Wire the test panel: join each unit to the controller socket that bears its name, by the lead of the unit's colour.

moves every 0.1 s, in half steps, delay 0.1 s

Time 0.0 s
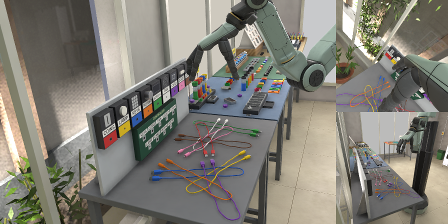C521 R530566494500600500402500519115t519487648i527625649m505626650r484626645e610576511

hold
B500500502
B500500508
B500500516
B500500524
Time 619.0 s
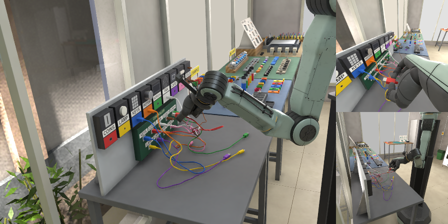C521 R499608512441578523536499593003t522540628i524570631m508554576r487552567e596613485

R417526449495498491500
R417526452494498489500
R416524461494502487500
R419520471495506488500
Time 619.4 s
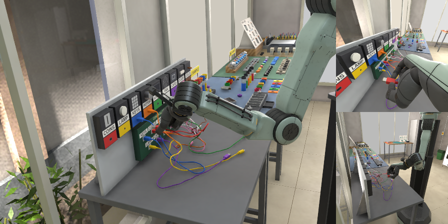C521 R481614500447582521535499594003t522540628i524570631m508554576r487552567e579607479

R422516481495508488500
R428514492495510488500
R435510499495512491500
R440508503496514493500
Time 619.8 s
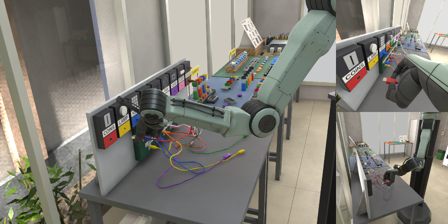C521 R462619495458588522543498590003t522540628i524570631m508554576r487552567e555592474

R444508507498510494500
R449508511499506496500
R466506510497504497500
R484502508
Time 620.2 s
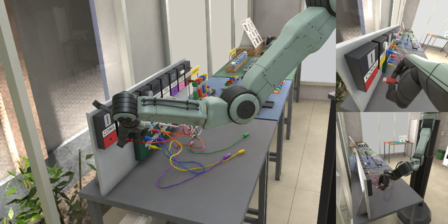C521 R452621496463590524549496587003t522540628i524570631m508554576r487552567e544583473

R494500505t501515493i503484490
Rt501511495i503487492m500500499r500501499
Rt500507497i498492495
Ri495494496
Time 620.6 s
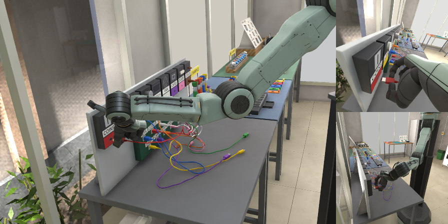C521 R449621498464590524549497587002t520540628i529569631m508554575r487552567e542580474

Ri499492495r500500501
Rt502507497m500500501
hold
hold
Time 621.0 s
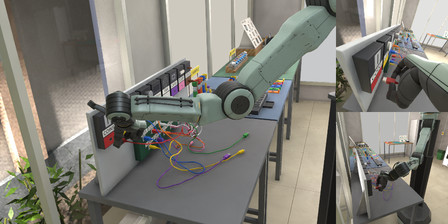C521 R449621498464590524549497587003t520540628i524570631m508554575r487552567e542580474

hold
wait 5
R496500501
R491498502
R488496505500502500500
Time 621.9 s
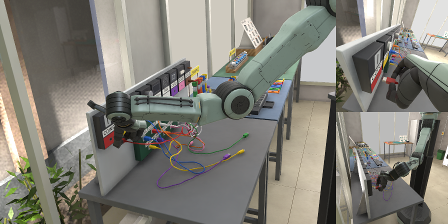C521 R449621498464590524549497587003t520540628i524570631m508554576r487552567e542580474

R487496506
R487498506
R488500505
R488498505
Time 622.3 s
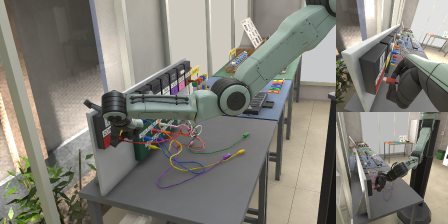C521 R446621499464590524550497587003t520540628i524570631m508554576r487552567e539577474

R491498505
Rt503509497i502491495
R494500502t503510496i502489494
Rt504512495i503487493
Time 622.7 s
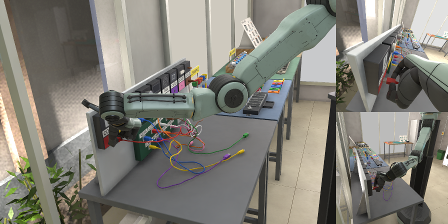C521 R445620499464590524550497587003t520540628i524570631m508554576r487552567e537575474

Rt504514494i503486492
Rt504516493i503484491
Rt504517492i502483490
hold
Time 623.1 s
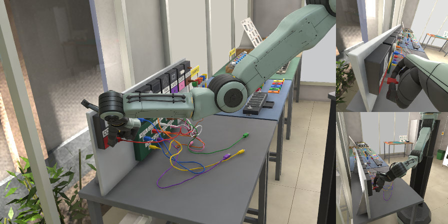C521 R444621499464590524550497587003t521540628i525570631m508554576r487552567e537575474

Ri504483489
R501500502
R506500498
R512500495
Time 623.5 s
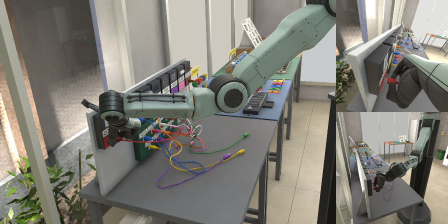C521 R445621499464590524550497587003t521540628i524570631m508554576r487552567e537575474

R515500493t503513494i503487492m500500499r500500499
R513500494t503508497i502491495
R507500496i502492496
hold
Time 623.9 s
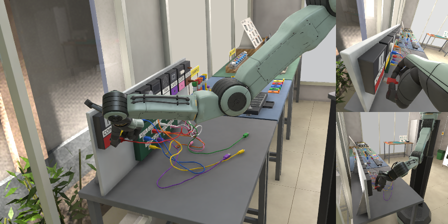C521 R447621498464590524550497587003t522540628i525570631m508554575r487552566e540578474

Rt502508497m500500501r500500501
hold
R500498500500502500500
R496498501499506498500
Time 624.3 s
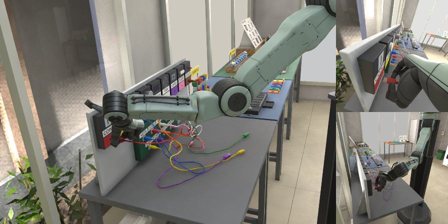C521 R447621498464590524550497586003t522540628i525570631m508554576r487552567e540578474

R491498502497508497500
R487496503497508497500
R488498505
R491498505499502498500
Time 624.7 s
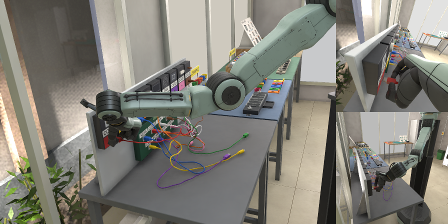C521 R445620499467591525555497584003t522540628i525570631m508554576r487552567e536573474

R493498504
R493498504
Rt502509496i501491495
Rt503511495i502489494
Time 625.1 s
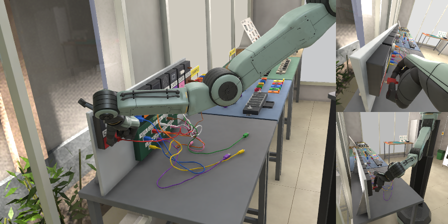C521 R444620499468591524555497583003t521540628i525570631m508554576r487552567e533569474

Rt503513494i502487492
Rt503514493i502485491
R497498500t503516492i502484490
Rt504518492i504483490
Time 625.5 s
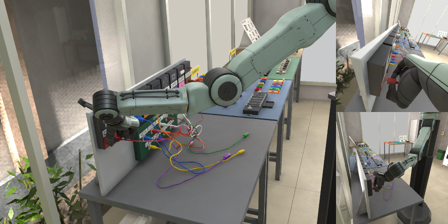C521 R444620500468591524555497583003t521540628i525570631m508554576r487552567e533569474

hold
R497500500t505522488i504478486r500499500
R497502503501500502500t506529481i506472479
R495504504503500503500i507472478
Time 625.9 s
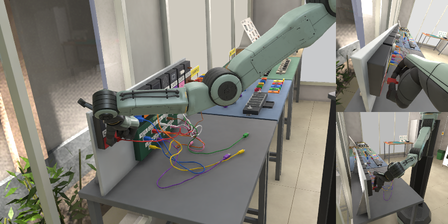C521 R444620500467591525555497583002t521540628i524570631m508554576r487552567e533569474

R491504505503498503500t507531481i507470478
R487504506503498503500
R484504506502498506500
R483502504502498506500
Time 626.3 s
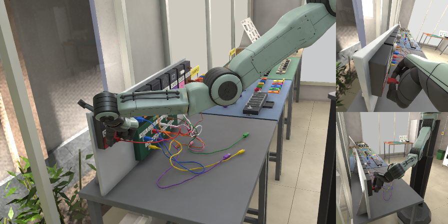C521 R442621500464590526554497584002t520542628i524571632m508554576r487551567e533569474

R478502505
R475502508501498502500
R478500505
R478500505
